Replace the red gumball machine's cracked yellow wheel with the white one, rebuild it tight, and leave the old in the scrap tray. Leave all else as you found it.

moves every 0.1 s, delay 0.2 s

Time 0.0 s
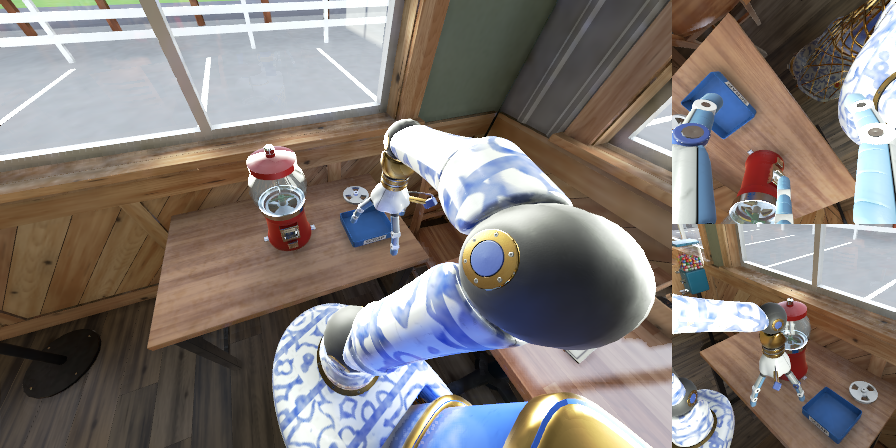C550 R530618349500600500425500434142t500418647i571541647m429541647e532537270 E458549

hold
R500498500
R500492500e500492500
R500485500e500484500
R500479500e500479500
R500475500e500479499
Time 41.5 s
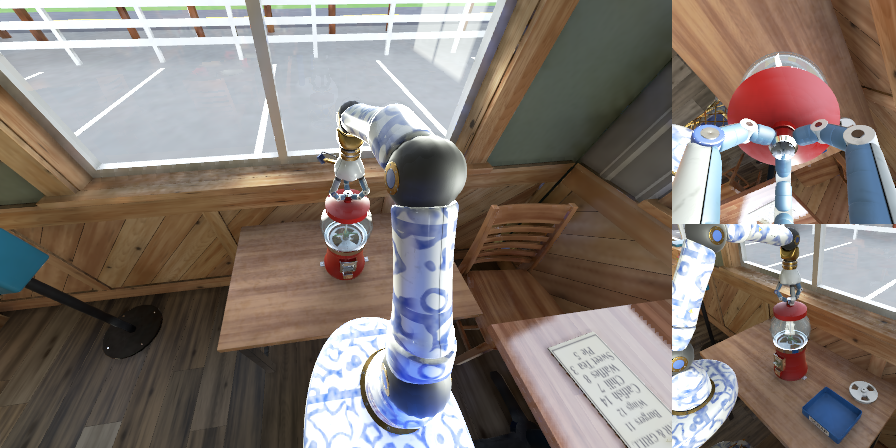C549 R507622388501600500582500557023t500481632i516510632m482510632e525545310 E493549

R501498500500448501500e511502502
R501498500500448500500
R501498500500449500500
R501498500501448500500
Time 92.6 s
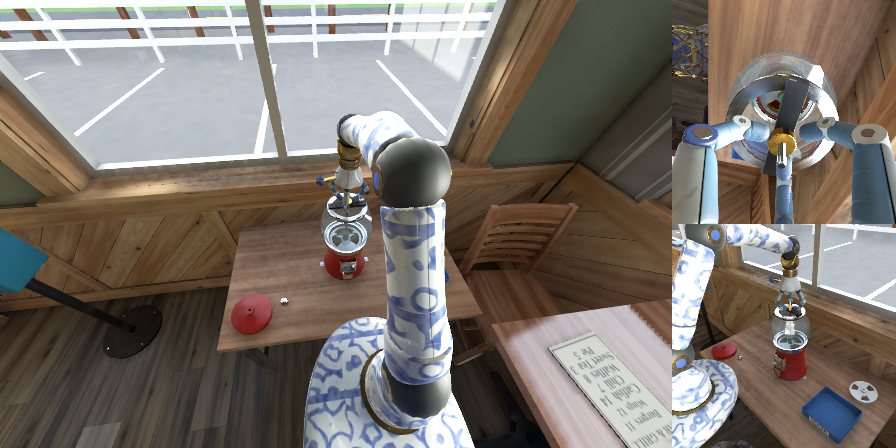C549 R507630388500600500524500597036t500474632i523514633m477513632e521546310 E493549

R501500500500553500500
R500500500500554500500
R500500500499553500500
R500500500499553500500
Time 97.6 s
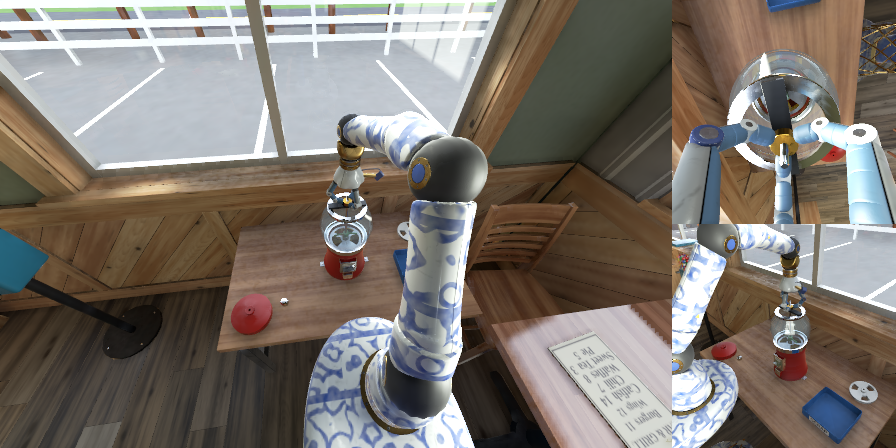C549 R507630387500600500454500411024t500481630i518509631m482510631e533547313 E493549

R499498500500490500500
hold
hold
Rt500504497i492496495m508496495
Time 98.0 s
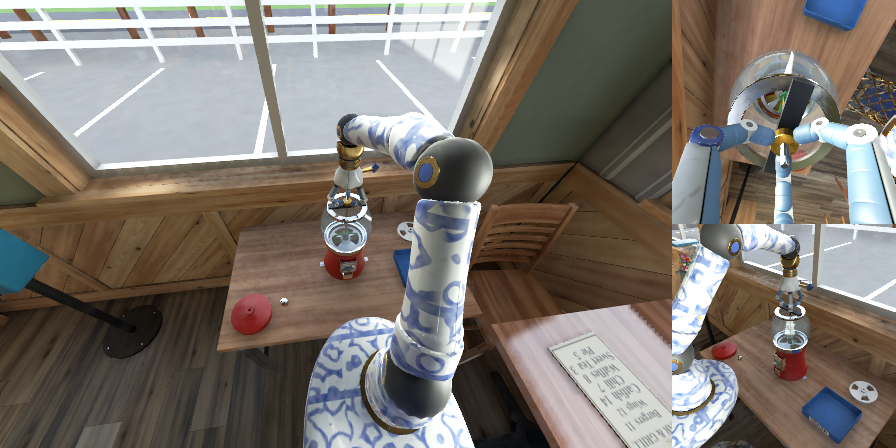C549 R507630388500600500490500401024t500481630i518509632m482510631e536548314 E493549

R500498500500503500500t500499500i499500500m501500500
R500498500500507500500i501500500m499500500
R500498500500512500500t500498500i501501500m498501500
R500499499500523500500t500498500i501501499
R500500499500535500500t500497500i501501499m498501499
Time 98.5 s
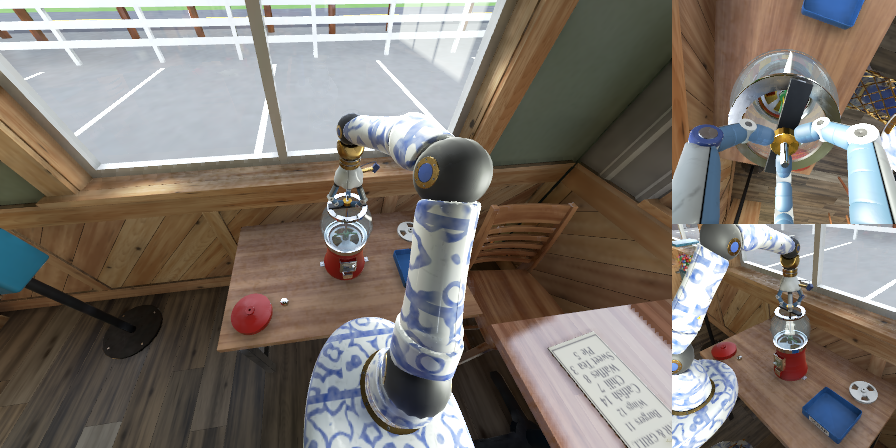C549 R507629388500600500485500401026t500480631i520510633m481511632e536548314 E493549

R500500500499545500500t500497500i502502500m498501500
R500500500499550500500t500497500i502501500m498501500
R500500500500553500500i502501500
R500500500500554500500t500498501i501501500
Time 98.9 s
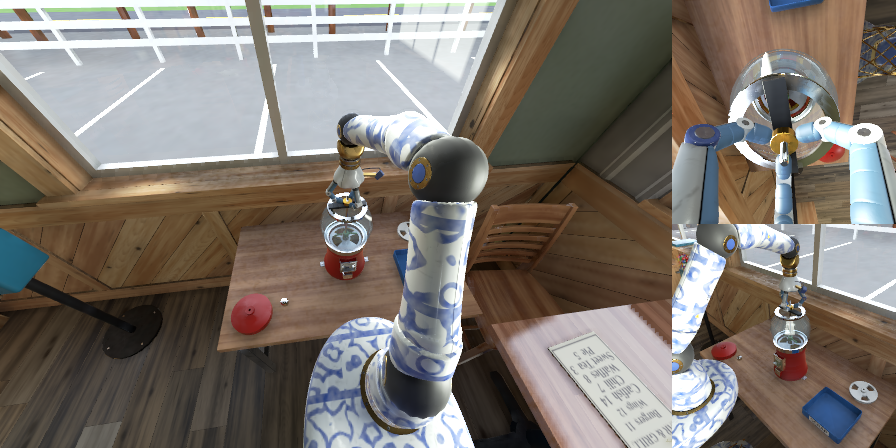C549 R507629388500600500440500420031t500477631i521511632m479512631e533547313 E493549

R500500500499553500500i501501501m499501501
R500500500499553500500
R500500500499554499500t500499501
R500500500499553499500i500501500
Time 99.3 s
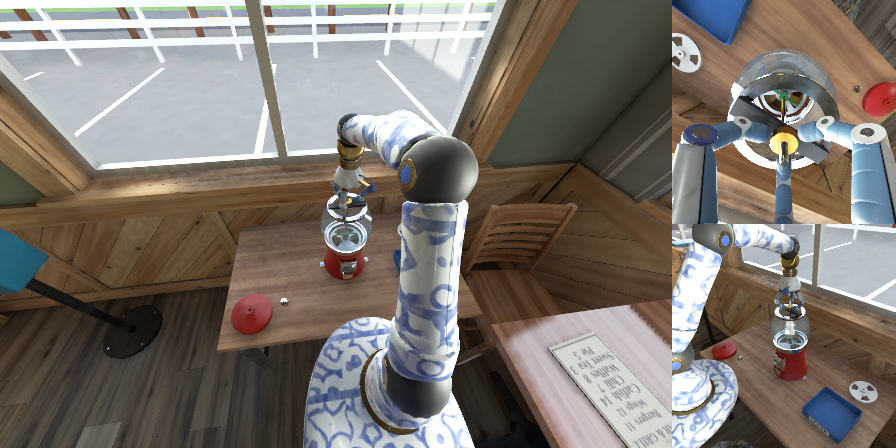C549 R507629388500600500401500488035t500474631i522512632m478512632e529546312 E493549

R501500500500553500500
R500500500500554500500
R500500499500554500500
R500500500500554500500
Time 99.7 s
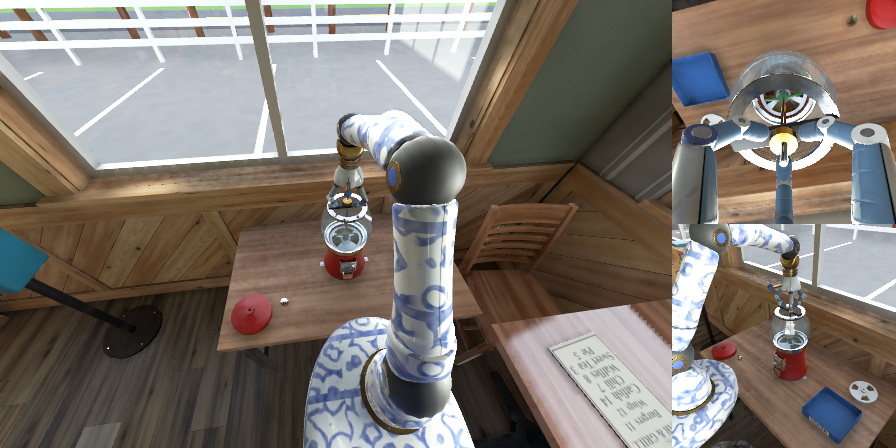C549 R507629388500600500423500564036t500473632i523513633m478513632e525546311 E493549

R501500500499553500500
R501500500499553500500
R500500500500554499500
R500499500500553499500
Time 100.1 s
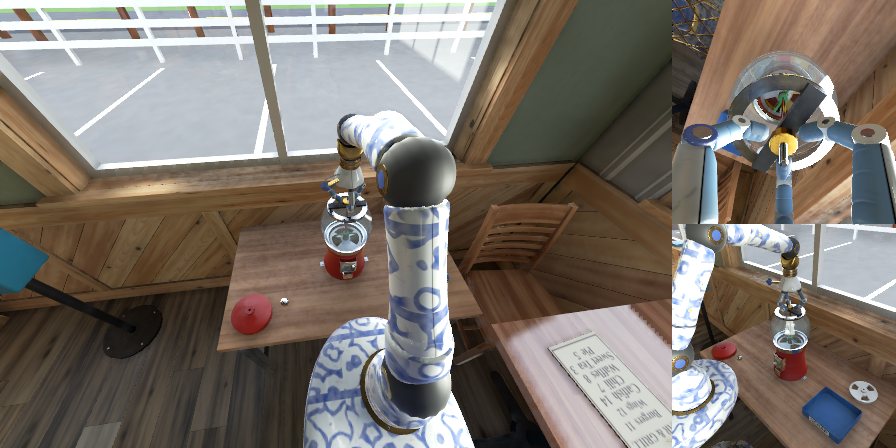C549 R507629388500600500484500599036t500473632i523513633m478513632e522546311 E493549

R500500500500554500500
R500500500500554500500
R500500500500554500500
R500500500500553500500
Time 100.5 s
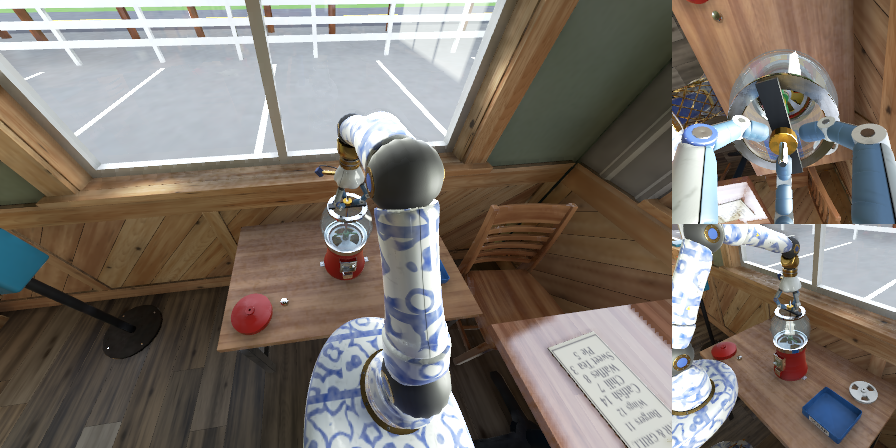C549 R507629388500600500569500573036t500473632i523513633m478513632e518546310 E493549

R500500500500554500500
R500500500499554500500
R500500499499554500500
R500500500500553499500
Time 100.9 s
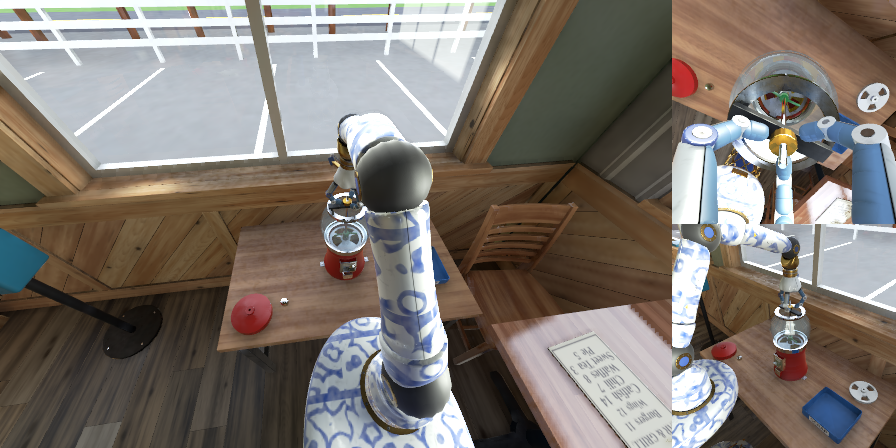C549 R507629388500600500600500500036t500473632i523513633m478513632e514546309 E493549

R500500500500553499500
R500500500500549500500
R501500500500531500500
R501500500500511500500
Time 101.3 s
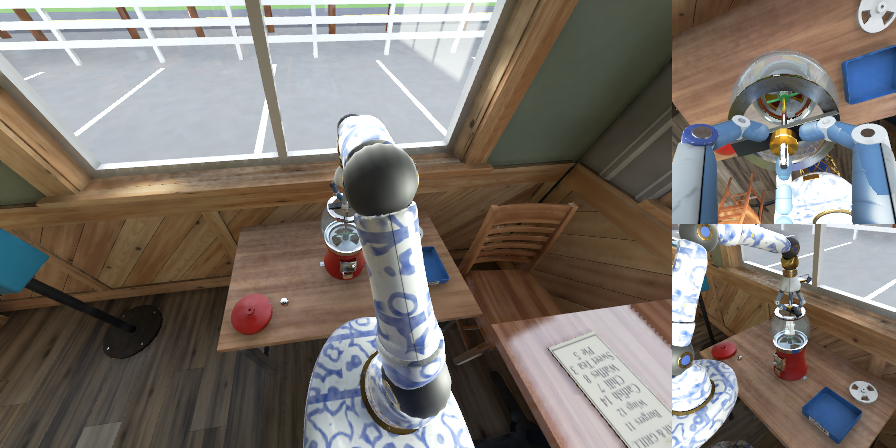C549 R507629388500600500569500427036t500473632i523513633m478513632e510547309 E493549

hold
hold
R500500500500499499500t500503500i498498500m502499500
Rt500509500i493496500m507496500
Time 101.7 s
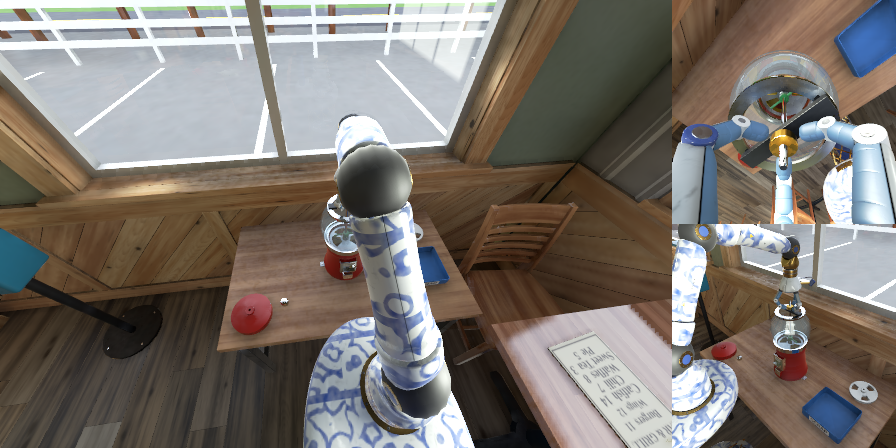C549 R507630388500600500546500411036t500473632i523513633m478513632e508547309 E493549

R500500500500498500500t500504500i497498500m503498500
R500499500500495500500t500503498i495497497m505497497
R500499500500489500500t500505496i492495494m510494493
R500500500500481500500t500505496
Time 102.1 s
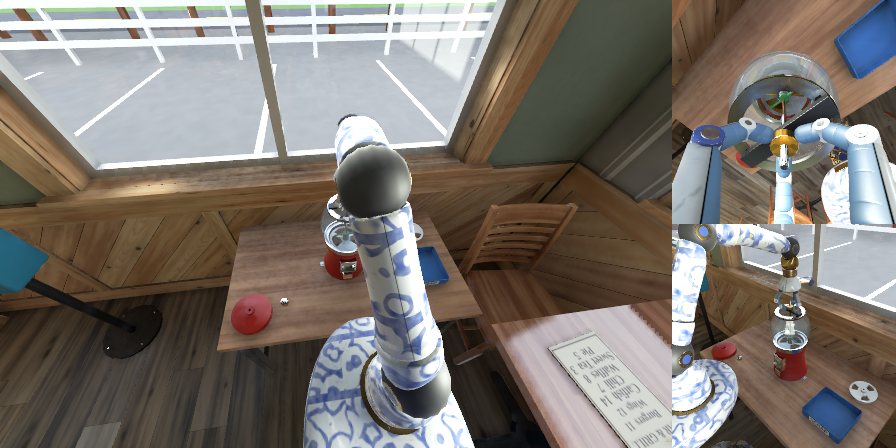C549 R507630388500600500548500412027t500479633i519511633m480511633e508547309 E493549

R500499500500467500500t500503498i494497496m507496495
R500499500500455500500t500503498i493496495m509496494
R500499500500449500500t500505497i491495494m510495493
R500499500500448500500t500506497i490494493m512495492
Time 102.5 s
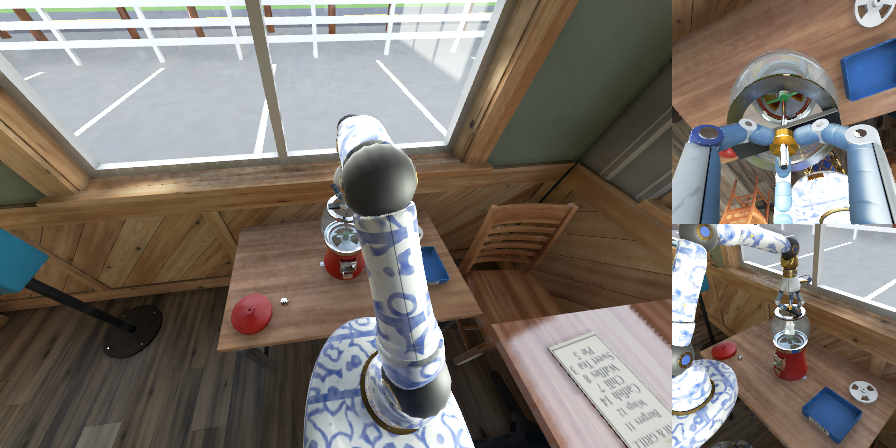C549 R507630387501600500572499431024t500480631i517510631m482510632e510547309 E493549

R500498500500448501500t500508496i488493492m514494491
R500498500500449501500t500509495i487492490m515493489
R500498500500449500500m515493490
R500498500500447500500
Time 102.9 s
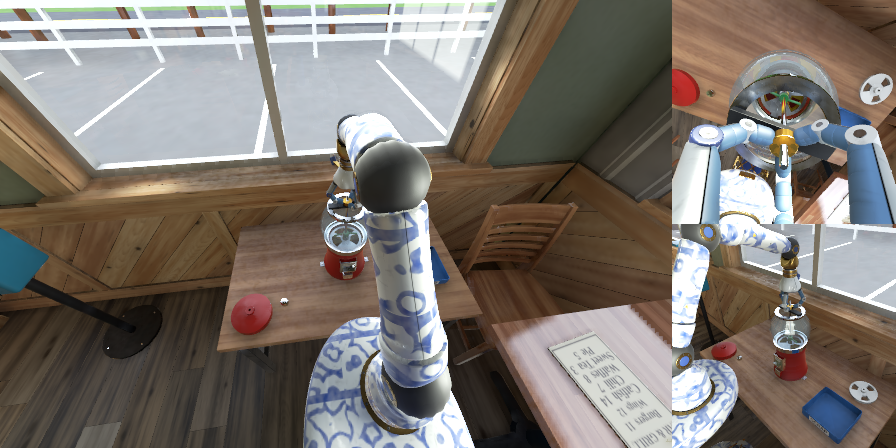C549 R507630387500600500599500511024t500480631i517510631m482509631e514546309 E493549

R500498500500447500500
R500498500500448500500
R500498500500449500500
R500498500500448500500
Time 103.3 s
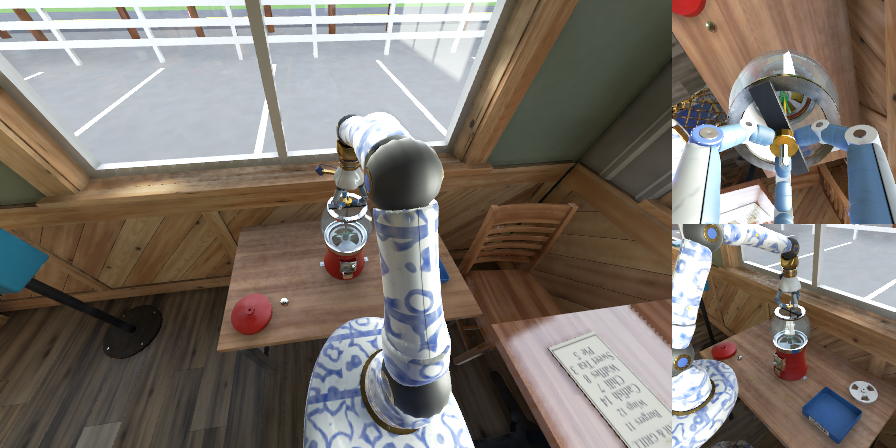C549 R507630387501600500562500578024t500480631i517510631m482509631e518546310 E493549

R500498500500448500500
R500498500500448500500
R500498500500448500500
R500498500500448500500
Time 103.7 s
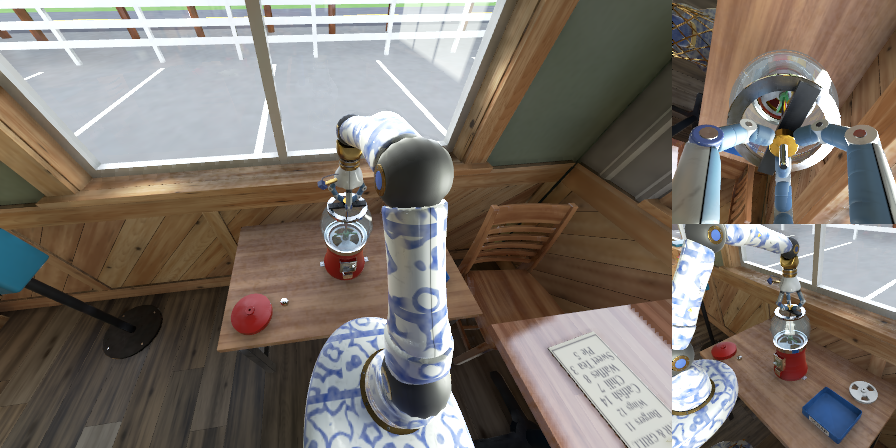C549 R507630387501600500498500600024t500480631i517510631m482509631e521546310 E493549

R500498500500449500500
R500498500500448500500
R500498500500448501500
R500498501500449501500
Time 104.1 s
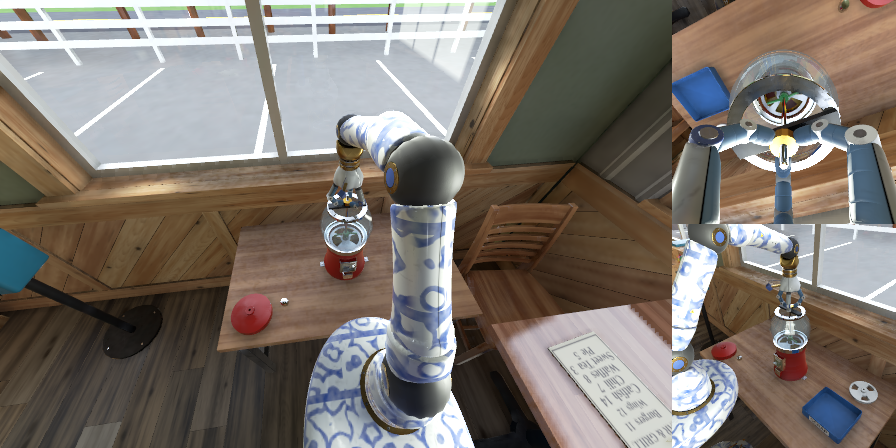C549 R507630387501600500422501562024t500480631i517510631m482509631e525546311 E493549

R500498500500448500500
R500498500500448500500
R500498500500448500500
R500498500501448501500
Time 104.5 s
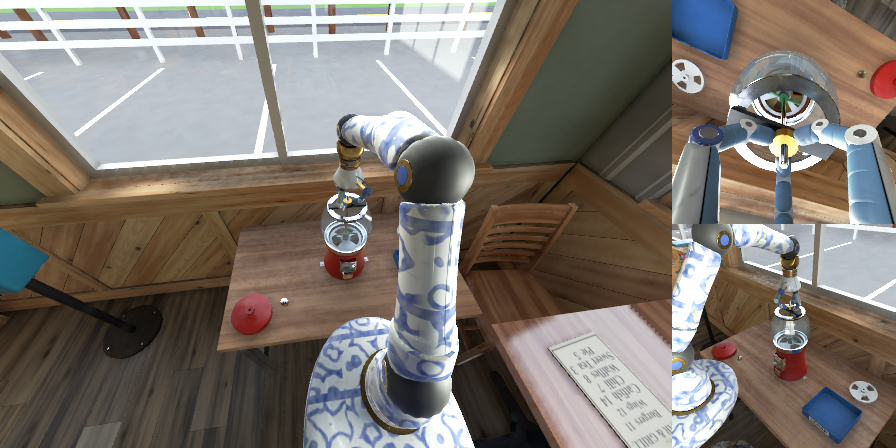C549 R507630387501600500400501498024t500480631i517510631m482510631e528546312 E493549

R500498500501449501500
R500498500500448500500
R500498500500448500500i487491490m515494490
R500498500500452501500
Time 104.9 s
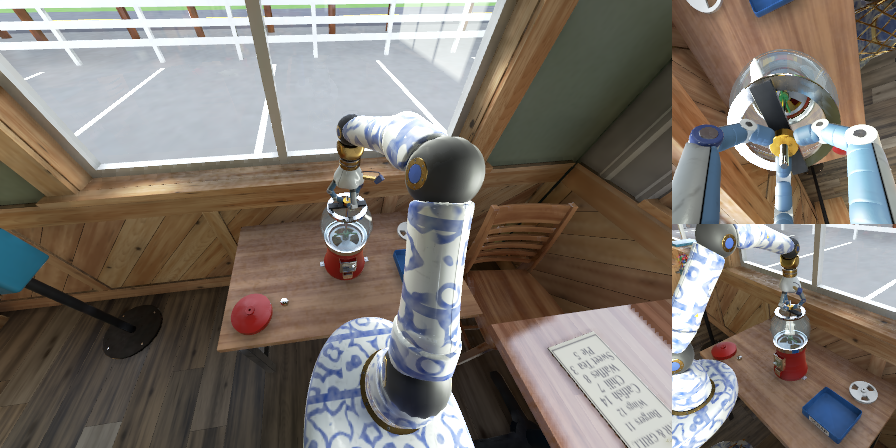C549 R507630387501600500438500421024t500481631i517510631m482510631e532547313 E493549

R500498500500470500500
hold
hold
Rt500507496i488492491m513494492
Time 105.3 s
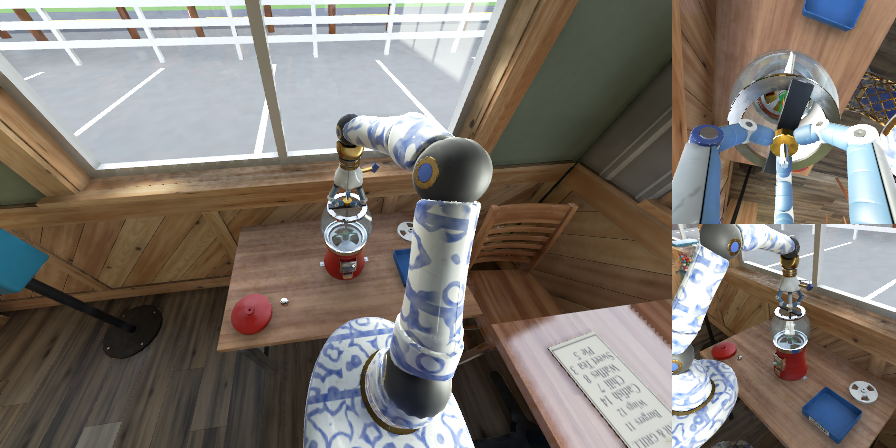C549 R507630387501600500490500400024t500481631i518510631m483510631e535548314 E493549

R500497500t500504498i493495495m508497496
R500496500500501501500t500501499i497498498m503499498
R500495500500503502500t500499500i500501500m499500500
R500496500500506501500i501501500
R500498500500511500500t500498499i501501499m499500499
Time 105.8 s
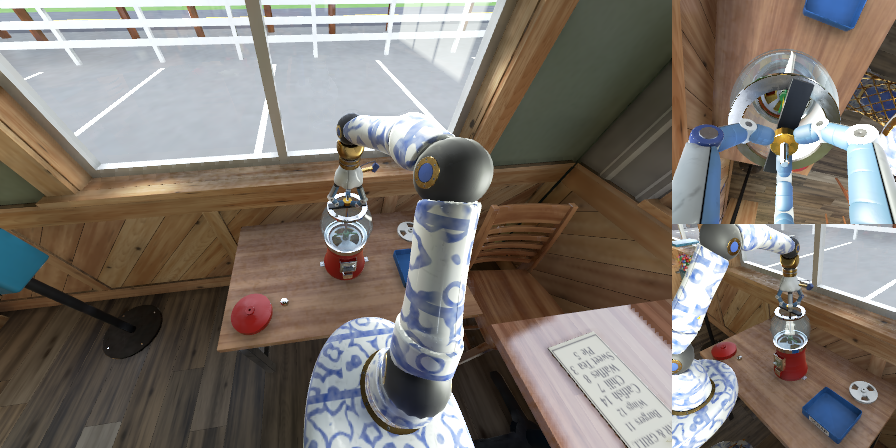C549 R507629387500600500489500401025t500480631i518510632m482511632e536548314 E493549

R500500500500522500500t500497499i502501499m498501499
R500500499499535500500t500496500i503501500m497502500
R500500499499544500500
R500500500499550500500t500498502i502501501
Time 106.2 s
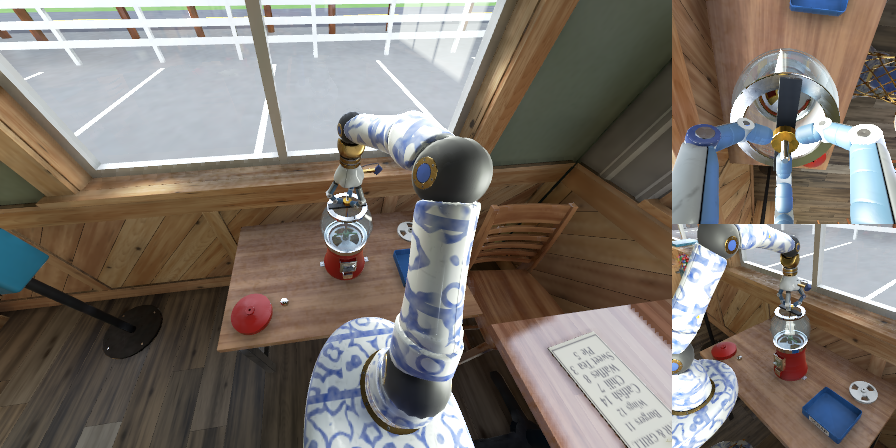C549 R507628388499600500463500407029t500477630i520511631m480511632e535547313 E493549

R500500500499553500500t500498502m499501501
R500500500499554500500i501501501
R500500500499553500500m499500501
R500500500499554500500m499500500
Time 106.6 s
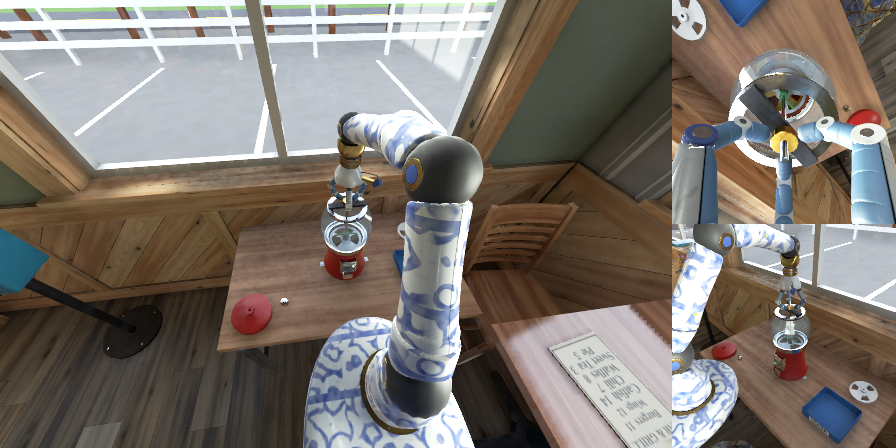C549 R507628387499600500409499458035t500474632i522512632m478513632e531546312 E493549

R500500500499554499500
R500500500499553500500
R501500500500553500500
R501500500500553500500
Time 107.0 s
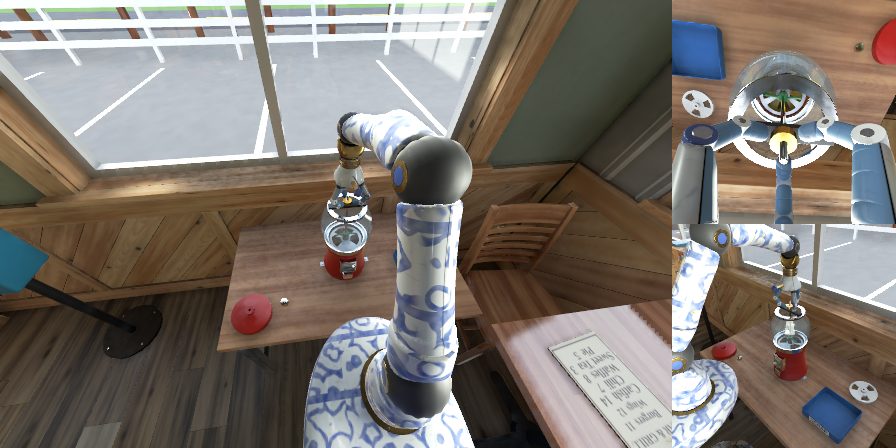C549 R507629387500600500408500538036t500474633i522513632m477513633e527546311 E493549

R500500500499553500500
R500500500499554500500
R500500500499554500500
R500500500499554500500
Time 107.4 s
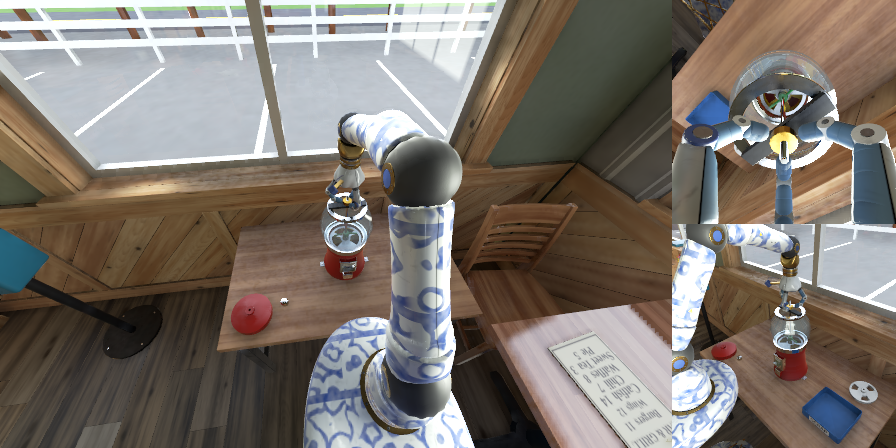C549 R507629388499600500464500593036t500474633i522513632m477513633e524545310 E493549

R500500500499553500500
R500500500499554500500
R500500500500553500500
R500500500500554500500
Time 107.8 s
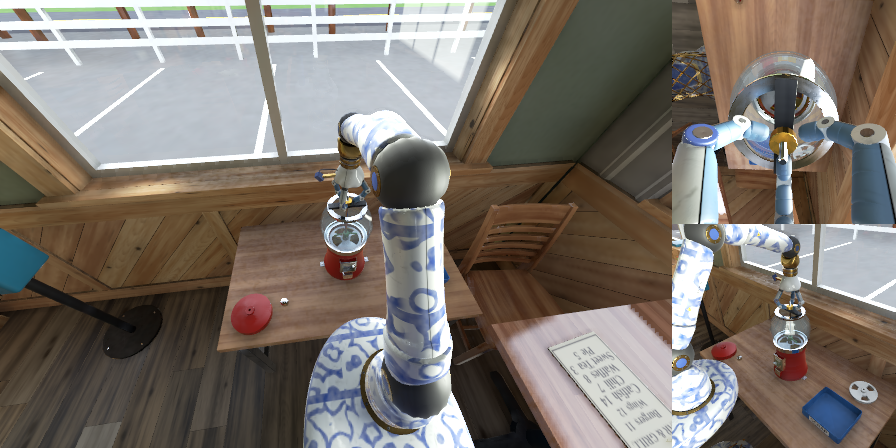C549 R507629388499600500543501590036t500474633i522513632m477513633e520546310 E493549

R501499500499554500500
R500500500499554500500
R500500500499553499500
R500500499499553499500
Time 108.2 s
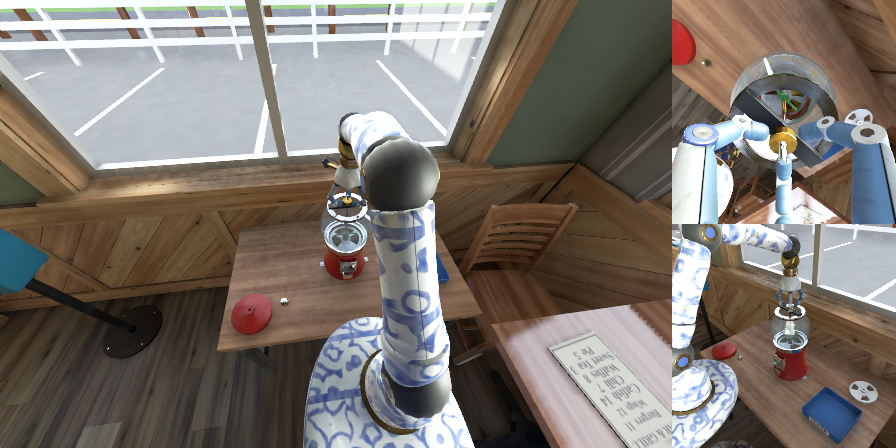C549 R507629388499600500595501530036t500474633i522513632m477513633e516546309 E493549

R500500500500554500500
R500500500500554500500
R500500500499553500500
R500500500499550500500
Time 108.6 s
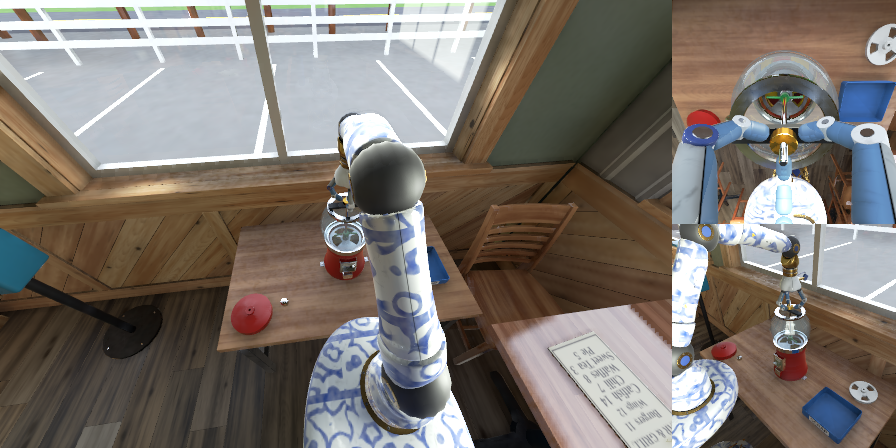C549 R507629388499600500587501451036t500474633i522513632m477513633e512546309 E493549

R500500500500532499500
hold
hold
hold
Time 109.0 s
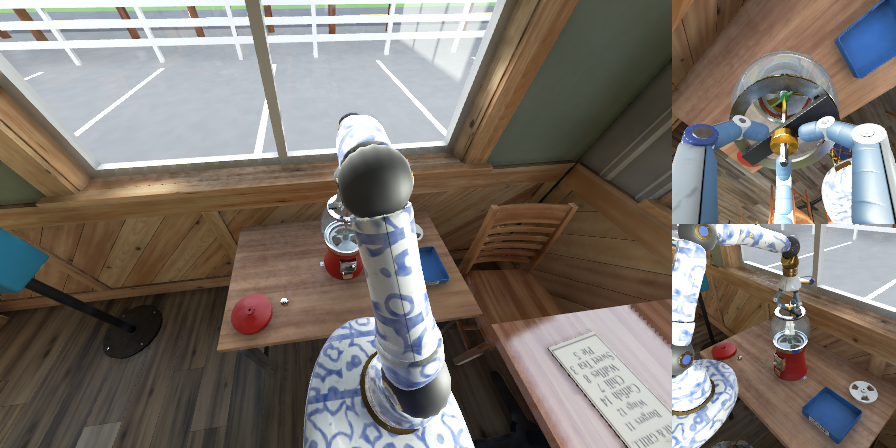C549 R507629388500600500546500411036t500474633i522513632m477513633e509547309 E493549

Rt500506500i495498500m505497500
R500499500500499500500t500512500i491495500m510495500
R501499500500497500500t500502499i497499499m503499499
R501500500500495500500t500504497i493496495m507496495
R501500500500490500500t500508493i488493490m513492489
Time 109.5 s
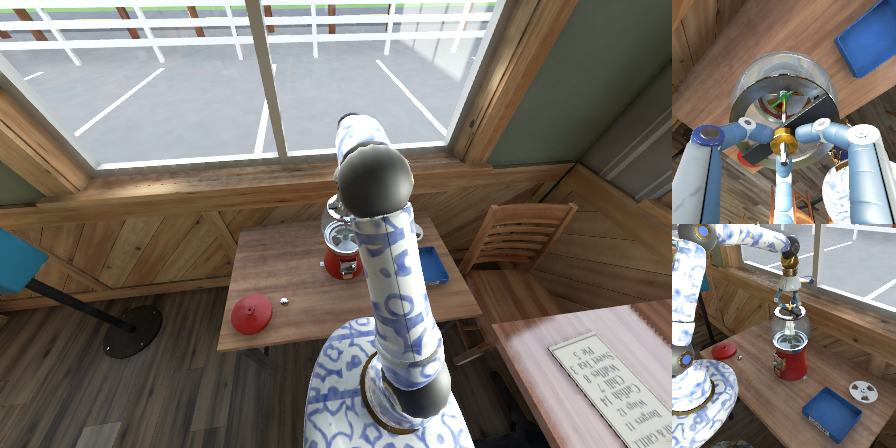C549 R507629388500600500547500412025t500480633i518511633m482511633e509547308 E493549

R500500500500481500500t500512493i485491489m517491488
R500499500500467500500t500509495i488493492m514493491
R501498500500455501500t500506497i492494495m511495493
R501498500500450501500t500507496i490493494m513494492
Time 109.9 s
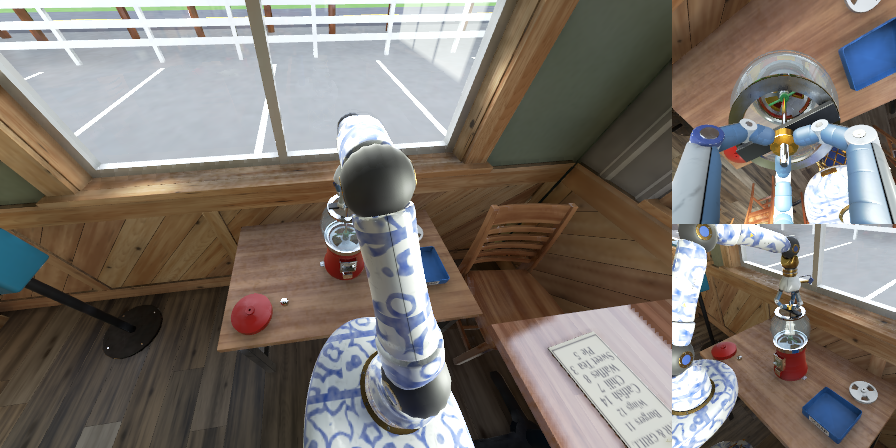C549 R507629388500600500566500425023t500481631i517510631m482510631e510547309 E493549

R501499500501448500500t500509494i488493492m515493490
R501499500501448500500t500510494i487492491m516492489
R501499500500448500500
R501499500500448501500
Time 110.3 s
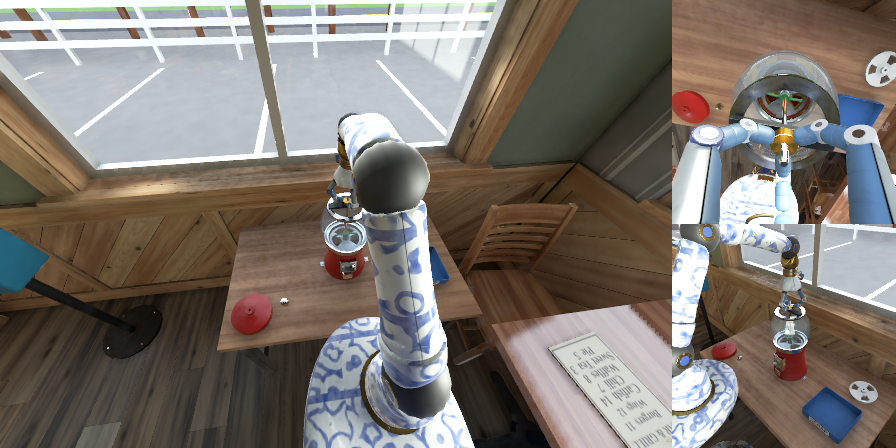C549 R507629387500600500600500491023t500480631i517510631m482509632e513546309 E493549

R501498500501448501500
R501498500501448500500
R500499501501447500500
R500499501500448500500
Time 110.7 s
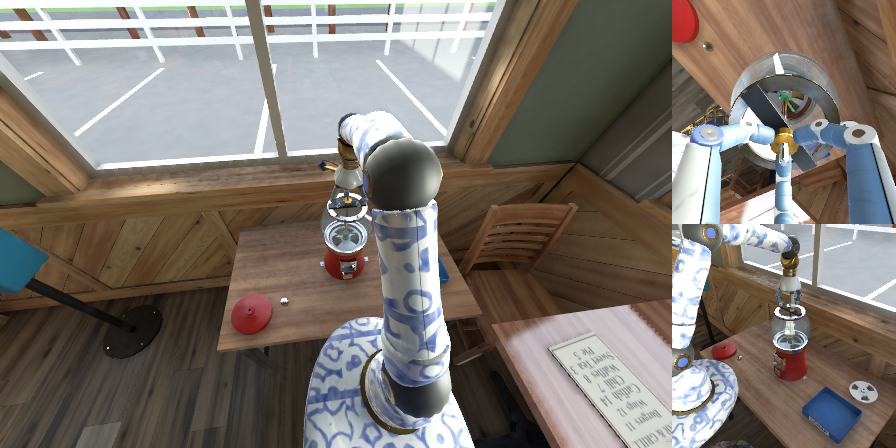C549 R507629387500600500577500564023t500480632i517509631m482509632e517546309 E493549

R500498501500449500500
R500498501501449501500
R500498501501448501500
R500498501501448500500
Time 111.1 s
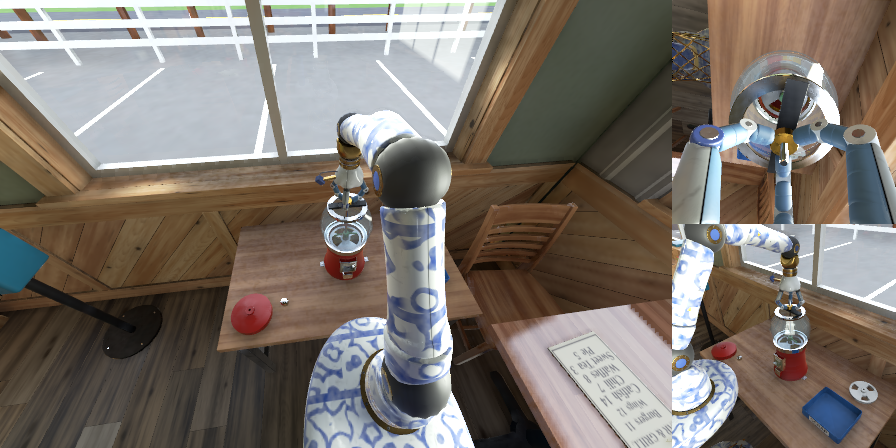C549 R507629387500600500509500600023t500480632i517509631m482509632e521546310 E493549

R500498501500448500500
R500499500500448500500
R500500500500448501500
R500499500501448501500
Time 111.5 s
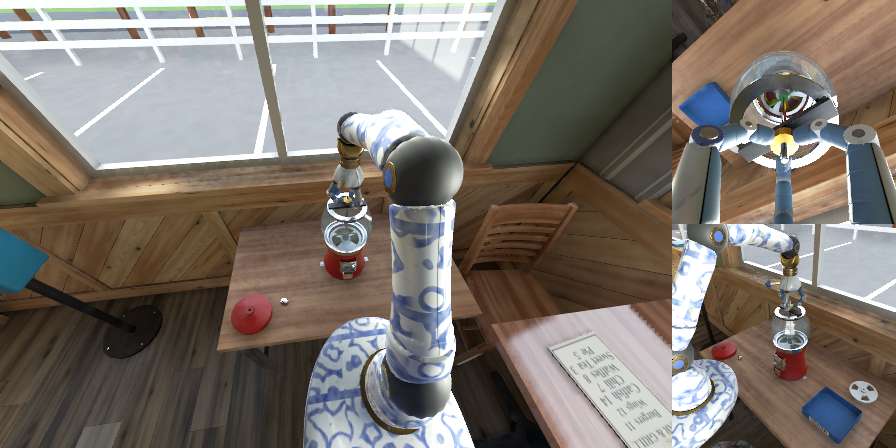C549 R507628388500600500436500577023t500480632i517509631m482510632e524545311 E493549

R500499500501448500500
R499500500501449500500
R500500500500449500500
R500499500500448500500
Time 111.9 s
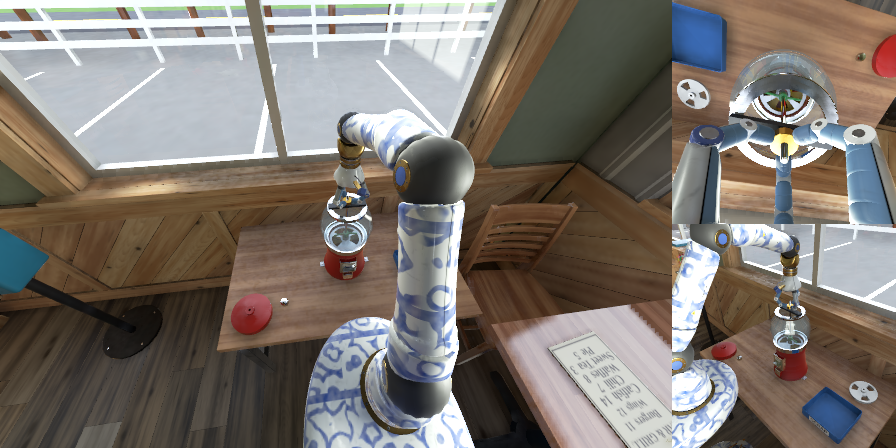C549 R507628388500600500400500508023t500480632i517509631m482510632e528546311 E493549

R499500500501447500500
R500500500501448500500
R500499500500448501500
R500499500500449500500
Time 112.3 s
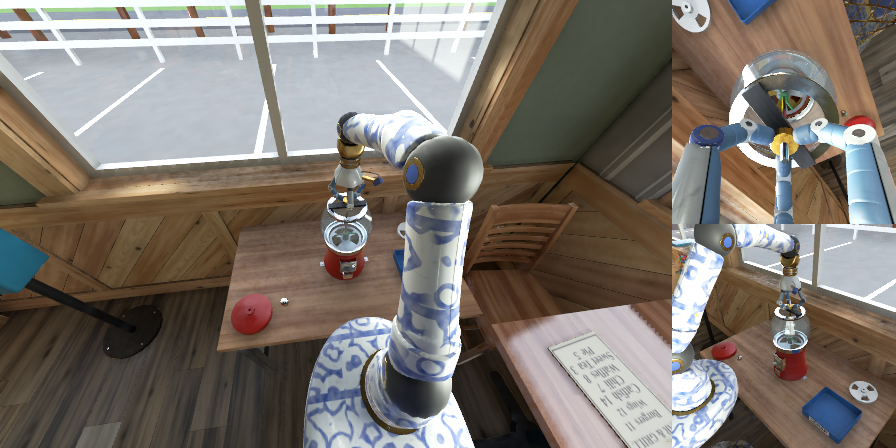C549 R507628388500600500424500435023t500480632i517509631m483510632e531546313 E493549

R500499500501452500500
R500498499501470500500
R500496500500489500500
R500497500t500509494i488494492m513493490
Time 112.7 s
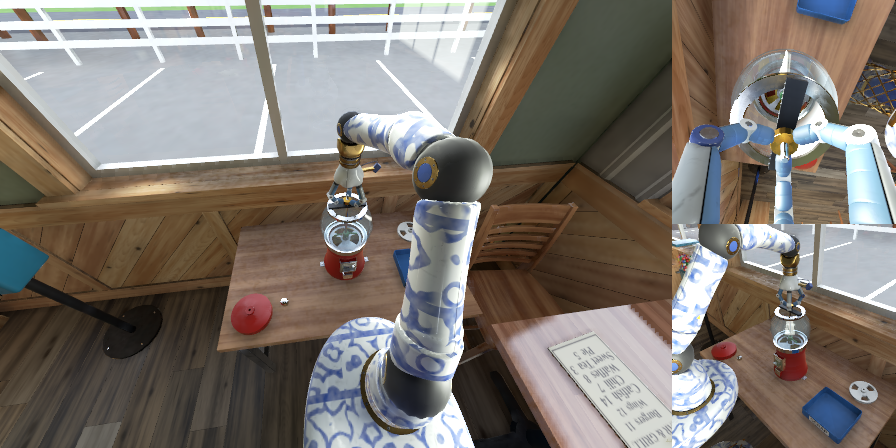C549 R507628388500600500486500401023t500480632i517509631m482510632e535547314 E493549

Rt500507496i491495494m510495493
hold
hold
R500492500t500505497i492496496m509495494
R500484500i493497496m508496494
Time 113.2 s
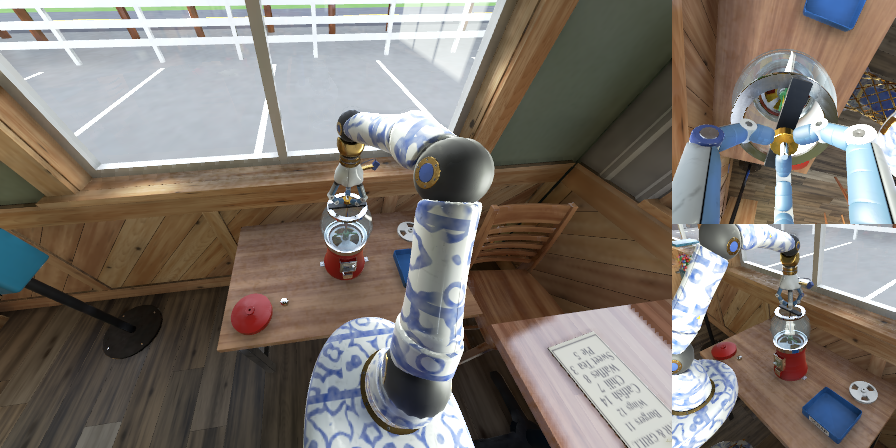C549 R507627388500600500490500401023t500480631i517509631m482510632e536547314 E493549

R501477499t500504498i494497497m507496495
R500473500t500505497i493497496m508496494
R496472501500502500500i492496495m509495494
R490474502500503500500t500506497
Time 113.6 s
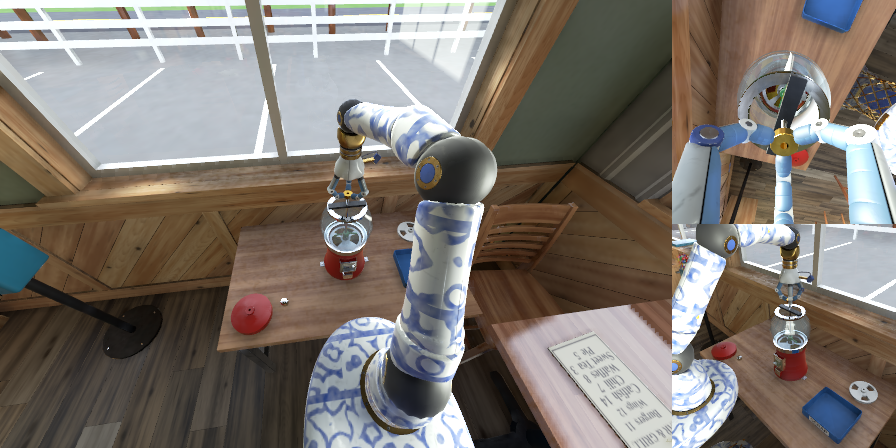C549 R507620387500600500490500401024t500480631i517510631m482510632e535546312 E493549

R483485503500502500500
R475498504500502500500
R467511507500504500500
R460521507500506500500
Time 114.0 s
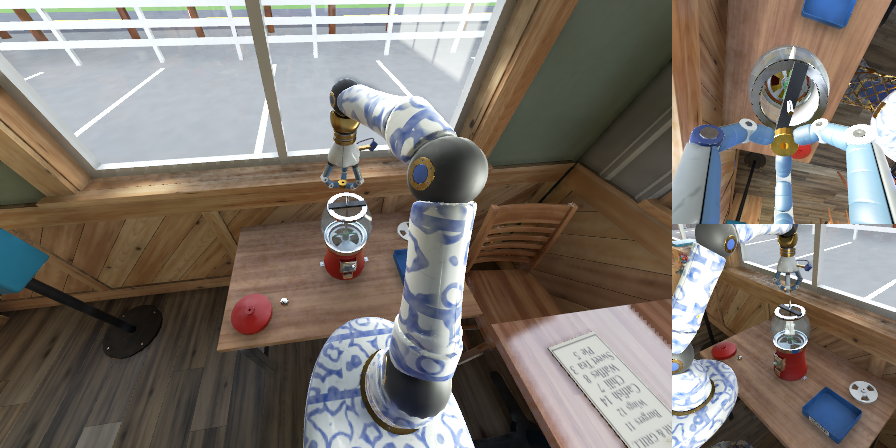C549 R502611389500600500486500401023t500480631i517510631m482510631e533547313 E493549

R459528506500508501500
R460532504500510501500
R462535501500512500500
R463538498500514500500
